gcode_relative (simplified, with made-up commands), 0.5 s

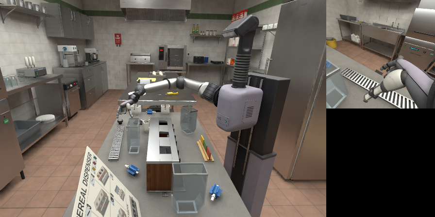R 540 -369 155, 17 61 -78, 96 -27 0, 50, tips 12 -4 105, 13 80 106, 5 37 62, -9 34 55. Base. Camera 737 649 563, -38 -86 -33, -92 40 2

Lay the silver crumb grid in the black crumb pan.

G91 G1 X32.9 Y-0.4 Z-72.8 A0.0 B0.0 C0.0 S41.8
M100 (thumb) 0.1 7.4 1.4
M100 (index) 0.1 -7.6 0.6
